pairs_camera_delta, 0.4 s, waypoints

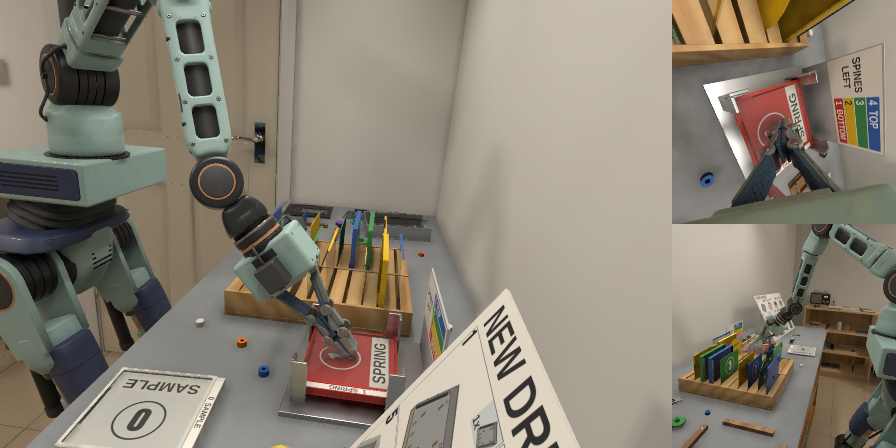R 12 169 571, 60 79 17, 80 -55 -26, 0. Base. Camera 1178, 7 -95 -29

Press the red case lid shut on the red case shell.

position x=-2 y=+0 z=-3 rotation rx=-0.1 ry=+0.1 rz=+0.5 | base forward=+0 left=+0 turn_left=+0.0
